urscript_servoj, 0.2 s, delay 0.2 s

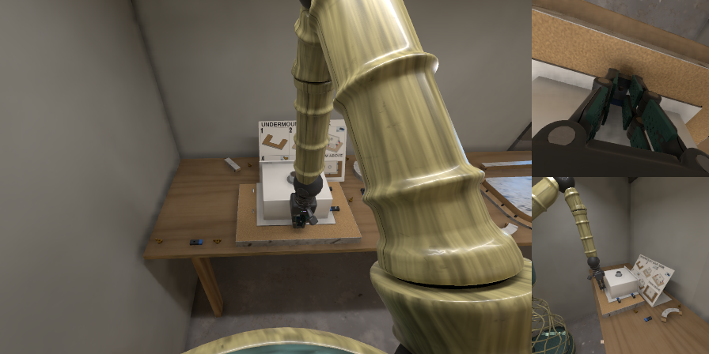R joints 133 1 -10 127 -49 6 58, 594 -315 926, 17 -5 -98, 28 96 0, 17. Torso joints 752. Base. Head -19 41. Camera 130 -28 1608, 71 -24 -66, -32 -95 0
servoj([2.3138, 0.0249, -0.1728, 2.2168, -0.8513, 0.1112, 1.0135])
rq_move(215)
set_torso([0.752])
set_base([0.000, 0.000, 0.0000])
set_head([-0.3292, 0.7197])

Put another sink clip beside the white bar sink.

servoj([2.2882, 0.0016, -0.1849, 2.2106, -0.8786, 0.1398, 1.0643])
rq_move(255)
set_base([0.000, 0.000, -0.0001])
